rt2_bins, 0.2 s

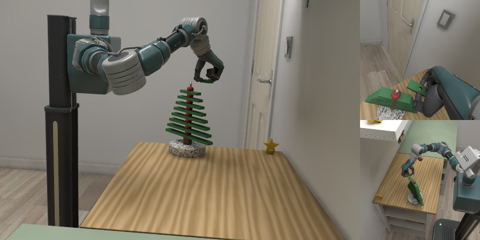R 466 -107 271, -15 22 -97, 84 54 -1, 10, tips 18 29 107, 18 64 108, 7 44 68, -10 41 60, -21 41 54. Base. Camera 439 -1417 409, -4 98 -21, 100 5 5

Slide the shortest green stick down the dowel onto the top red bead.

0 118 134 136 129 127 150 255 128 128 128 128 128 128 128 128 127 128 128 128 128 128 128 128 128 128
